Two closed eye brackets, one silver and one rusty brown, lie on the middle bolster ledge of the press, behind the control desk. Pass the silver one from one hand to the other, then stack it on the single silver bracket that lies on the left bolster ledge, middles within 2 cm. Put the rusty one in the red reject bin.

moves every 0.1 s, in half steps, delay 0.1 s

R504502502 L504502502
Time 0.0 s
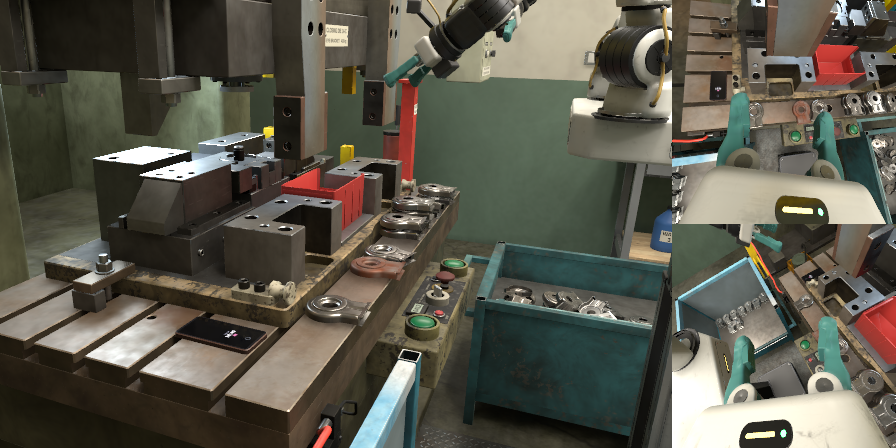C518 R583499579446553435423500564072e657456551 L530521519437563546561504579072e623440509

R503506503 L503504503
R501514501e500512500 L501512501e503512500
R501526501e501526499 L501526501e504526502
R503538500e503540497 L503540500e504538502
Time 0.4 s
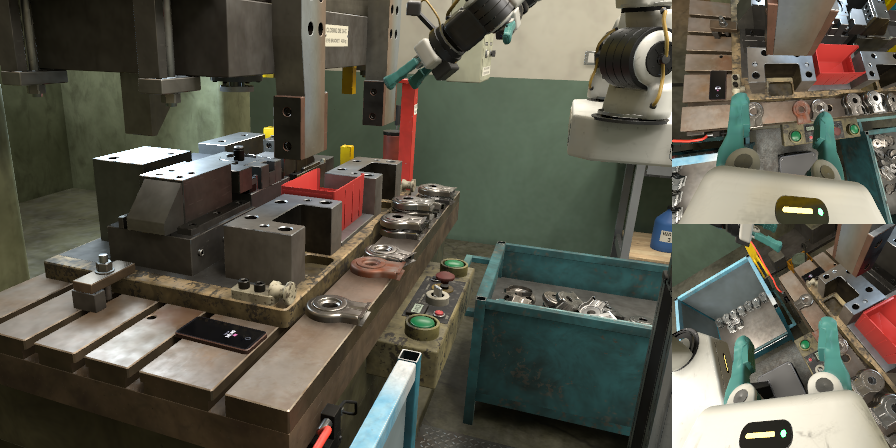C518 R583501579446553435423500564072e656457551 L530522519438563546561503579072e622441509

R504548502e500544500 L504548502e500542500
R504556502e499544501 L503554500e497544500
R503554503e499544501 L501554501e497544500
R501548501e500544500 L503550503e501544499
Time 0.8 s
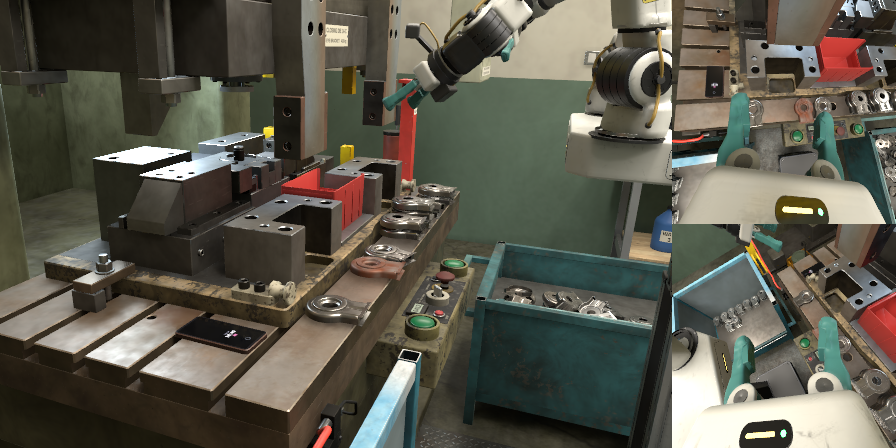C518 R583511579446553435423500564072e656465551 L530532519437563546561503579072e622450509

R501546501e501544499 L504546502e504544499
R503546500e501546499 L503546500e504544502
R504546502e501546499 L504544502e504544502
R504546502e501546499 L503546503e504544502
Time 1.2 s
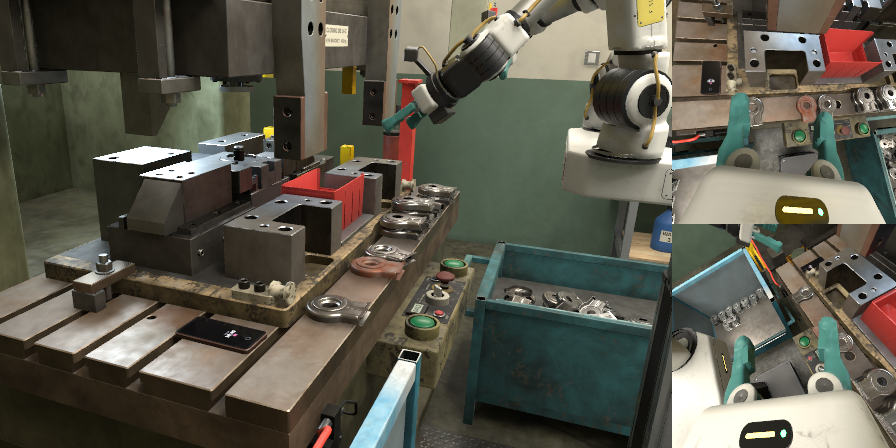C518 R583520579446553435423500564072e656474551 L530542519438563546561504579072e621459509

R503546503e501544499 L503546500e504544502
R501544501e501544499 L501544501e503544500
R501544501e501544499 L503544500e506544500
R503544500e501546499 L503544500e506544500
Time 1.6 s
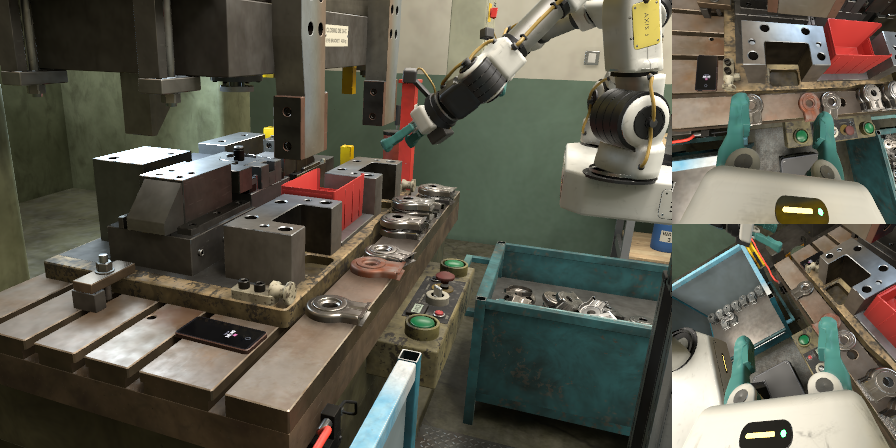C518 R583529580446553435423500564072e656483551 L529551519437563546561503579072e621468509

R504546502e501546499 L504546502e504544502
R504546502e501544499 L503546503e504544502
R503544503e501544499 L503544503e504542502
R501538501e503544497 L501536501e510542502
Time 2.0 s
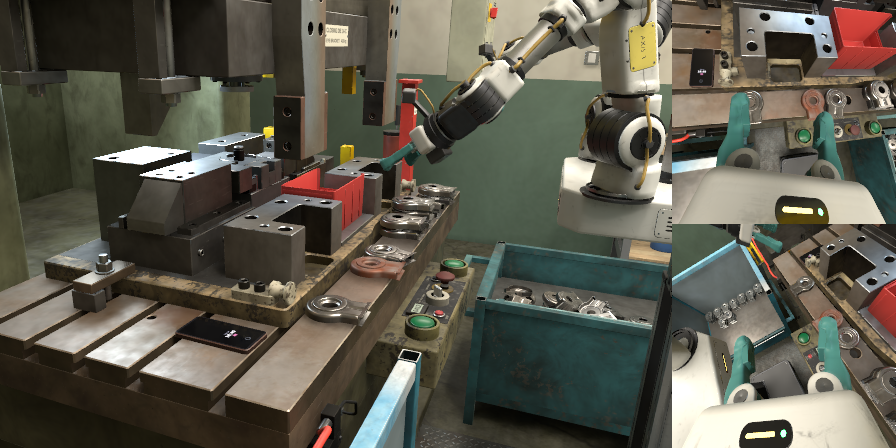C518 R583538579446553435423500564072e656492551 L530560519437563546561504579072e622477509

R501524501e504536499 L503524500e513534502
R503512500
hold
hold
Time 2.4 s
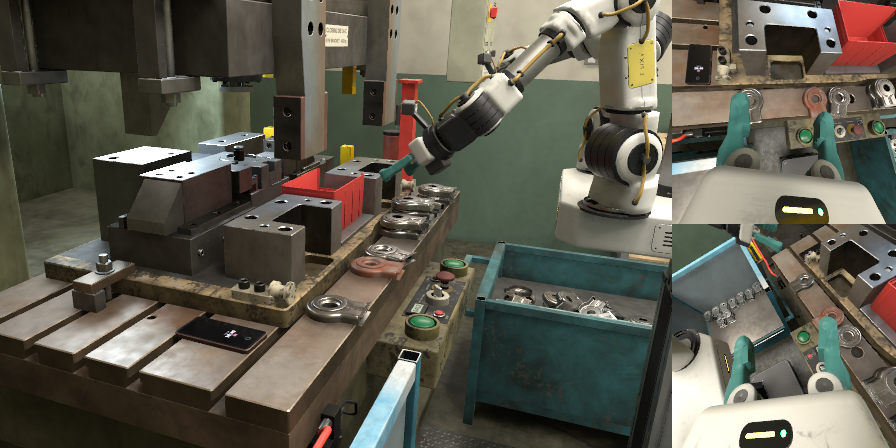C518 R583542579446553435423500564072e657499551 L530563519437563546561503579072e623484509

hold
hold
hold
R491514505500506497500
R477528508500514497500
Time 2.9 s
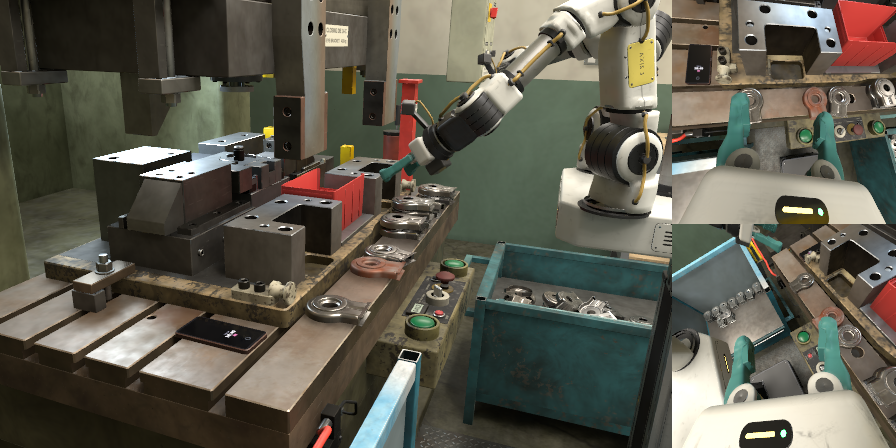C518 R583543579446553435423501564072e657499551 L530564519438563546561503579072e623484509

R462542509500522494500 L501502501
R450552512502528493500
R445560514502532490500
R442566517503536489489
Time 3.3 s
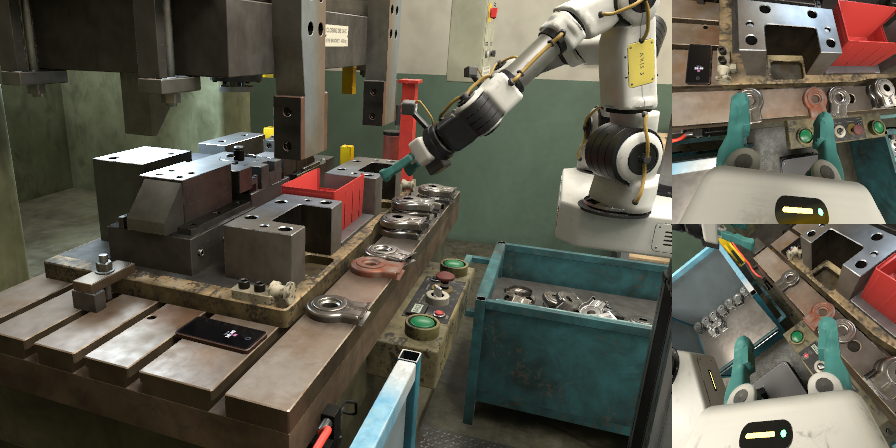C518 R574551581439556444434504575072e653500551 L530564519437563546561504579072e623484509

R443570519503538489500
R444570520503540489478
R449570522502540490500
R451570522503538489486
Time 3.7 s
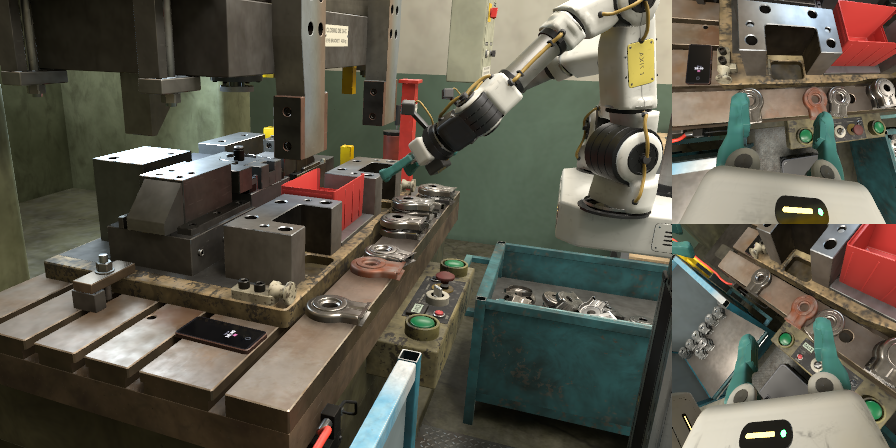C518 R562565584432562461455508589052e646505549 L530564519437563546561504579072e623484509

R454570522503538489500
R457568522504538490500
R463568522504538490500
R466568522502538490500
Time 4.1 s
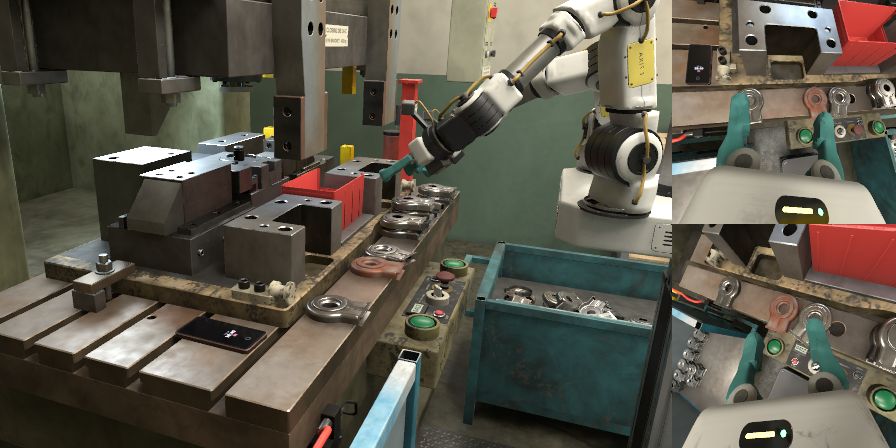C518 R552579588430569480480508598048e638512546 L529564519437563546561504579072e623484509

R468568522502538490500
R473566521503538489500
R476566518503538489500
R477566516503536489500
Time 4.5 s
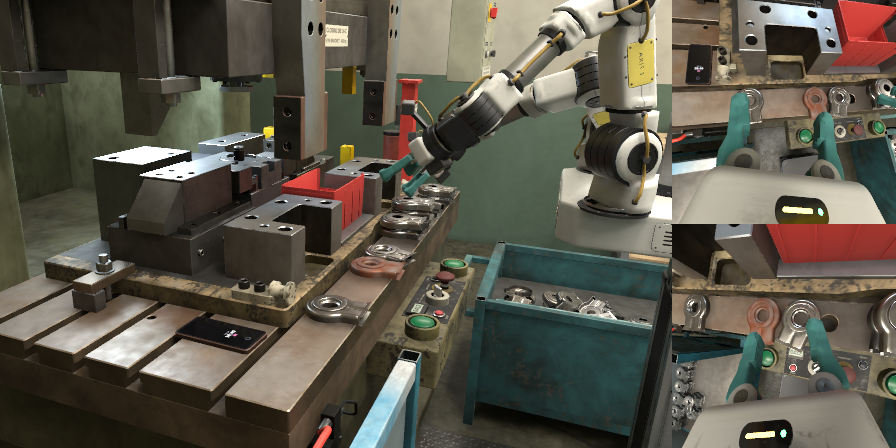C518 R545592592433574498506508599048e632520545 L530564519437563546561504579072e623484509

R481566518503536489500
R484564518503538492500
R486566514503538492500
R488562511502536490500
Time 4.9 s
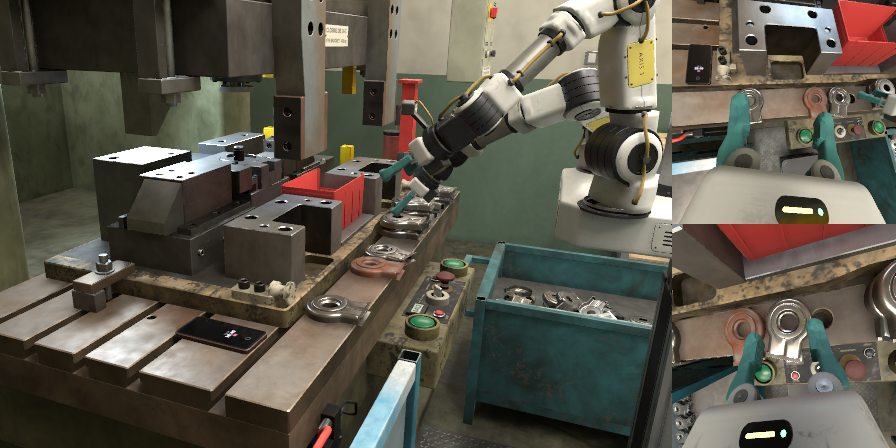C518 R540606595441579516532505595048e627527545 L530564519437563546561504579072e623484509

R491554511502532490500
R494546508503528492500
R498534507503520494500
R501524504502512496500
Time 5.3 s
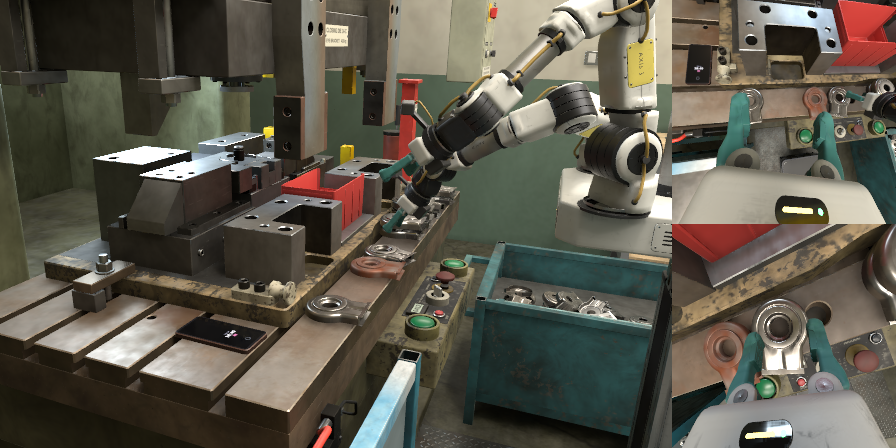C518 R538616597451582529552501586048e622534547 L529564519438563546561504579072e623484509

R503512503499506499500
hold
R501502501
hold
hold
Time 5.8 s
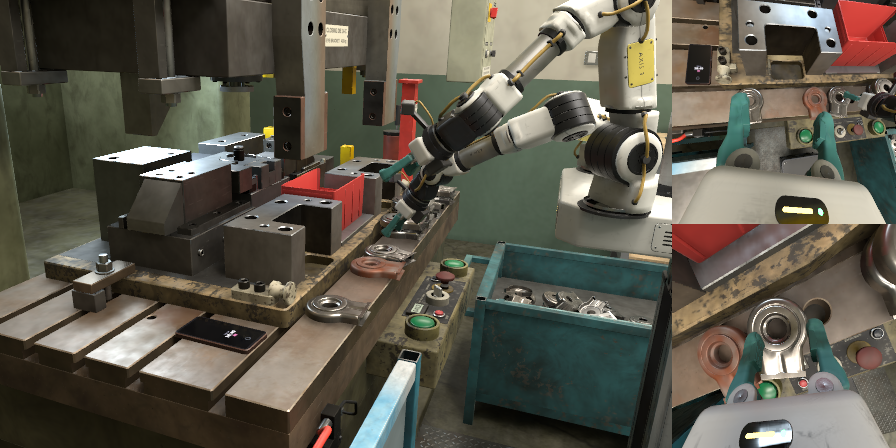C518 R538618597453583531555500584048e621538546 L530564519438563546561503579072e623484509

hold
hold
R504502502
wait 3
R504516510497502497500 L510514510507498499500
R507532519496502493500 L517530520513494496500
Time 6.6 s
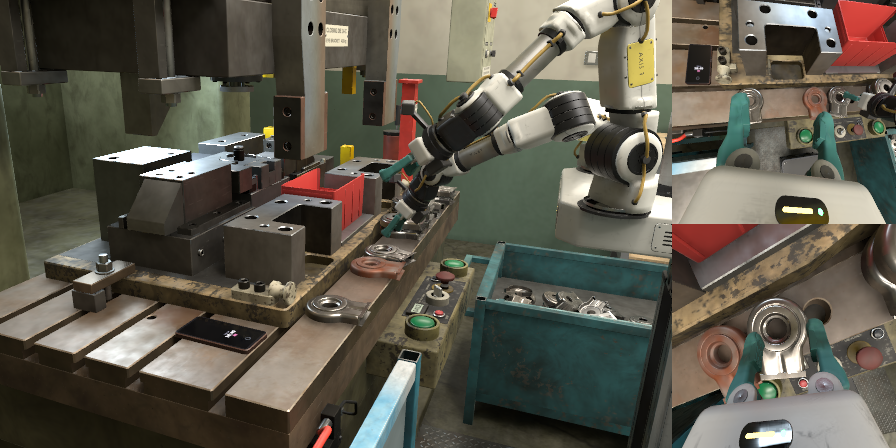C518 R538619597453583530555500584048e621538546 L530564519437563546561503579072e623484509

R504542521495502491500 L525550532521492493500
R501542518496500493500 L530562537528490492500
R500538514497500497500 L536570543533488491500
R500532508 L536570546534488489490
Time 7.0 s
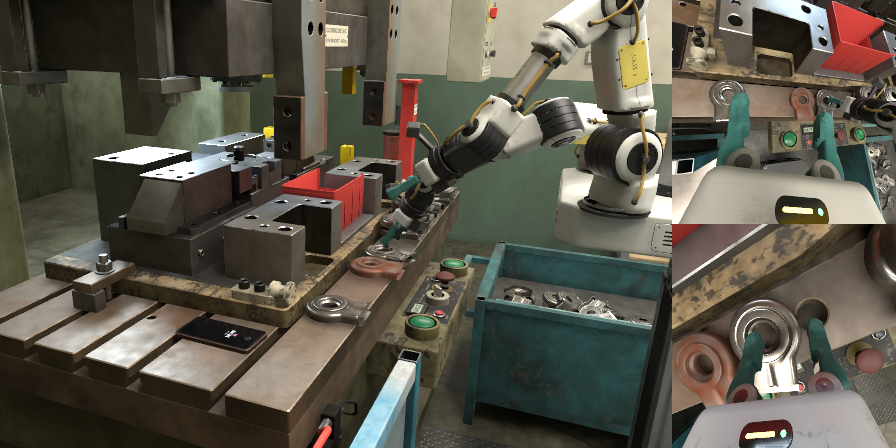C518 R538628601458586528556500583048e616543551 L535576527437557553555484582072e615485508

R498530504 L532568547534488489500
R497528506500500500472 L527566546536486488479
L524564546537486489500
R501506501 L522560546536488491493
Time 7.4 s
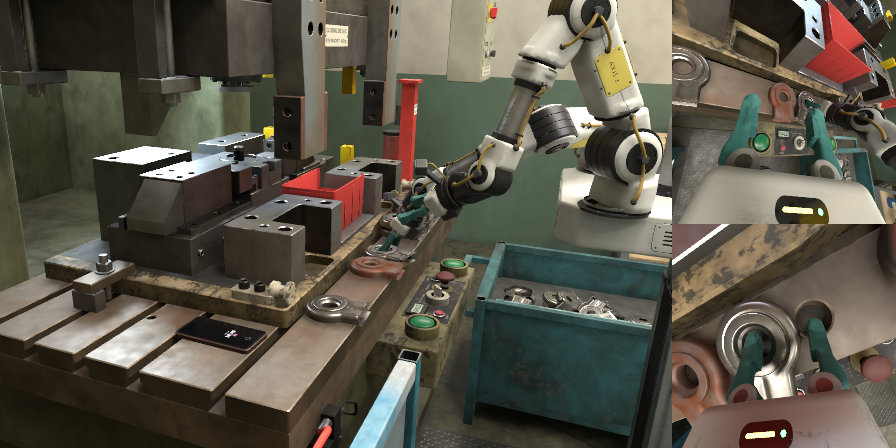C518 R537633602459586528556500583042e615546552 L540589536436547560545459580051e601492506

L523554547534488489500
L526548547534488489500
L529542547537486489500
L530538546537486489500
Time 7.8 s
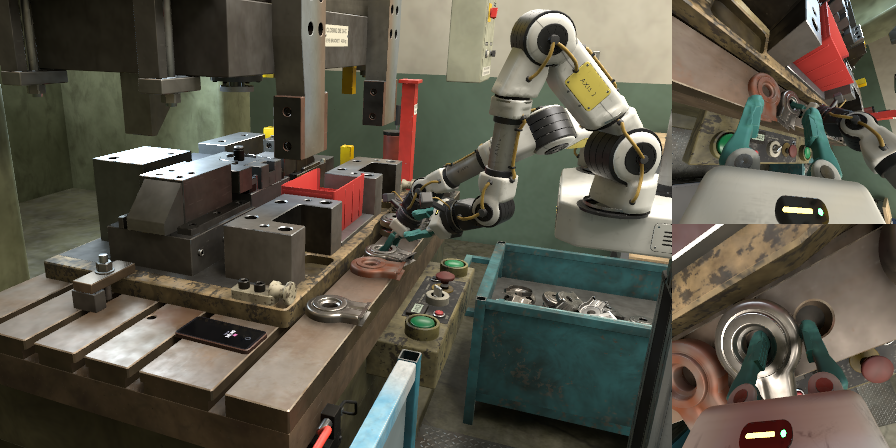C518 R537633602459587528556499583035e615546552 L544599546433536565534438570044e586503506

L533534546537488489500
R503498500 L533530546534488489500
R503484500 L530526546534488489500e459566495
R503464500 L524524546537488489500
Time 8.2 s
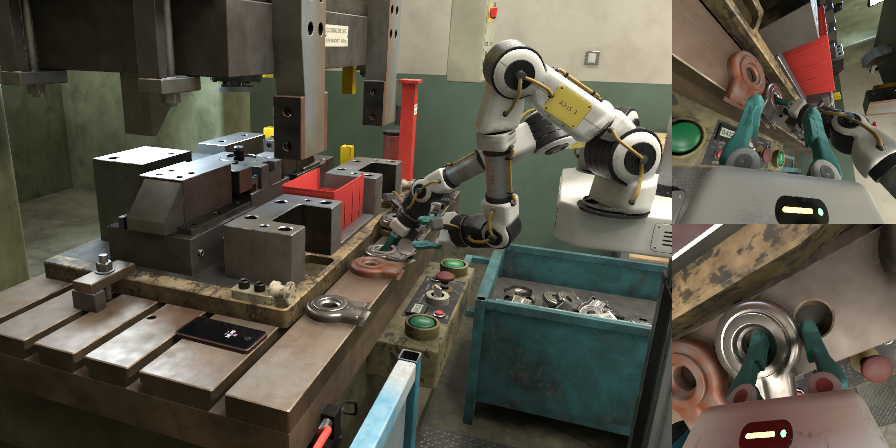C518 R537633602459586529556499583035e615546552 L549605554430526566524422557044e578514506

R504444493 L522522543537488489500
R505434485 L520520541534488489500
R505432473499498501500 L519518543534486489500
R505438465 L517516544537486489500
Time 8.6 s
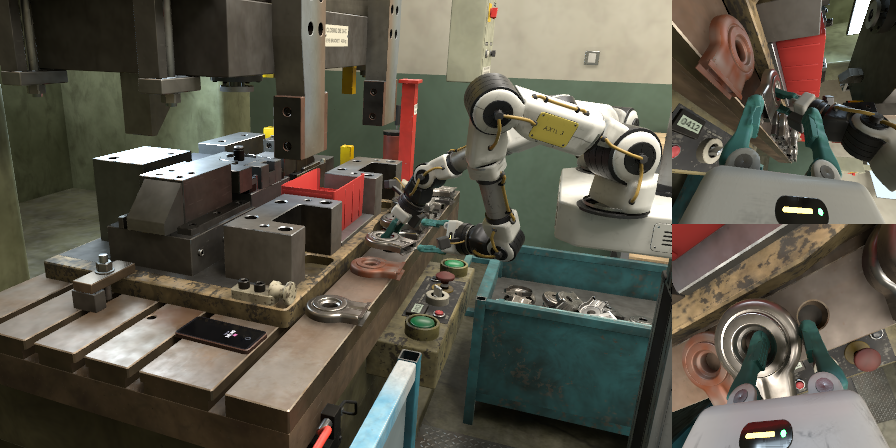C518 R538621600458586528555499583034e618541550 L553609563426515565514408537044e571528505

R503456469500498500500 L516514543537488489500
R503470477 L515512541534488489500
R503484489 L512510538530490491500e494558503
L509508533526490492500
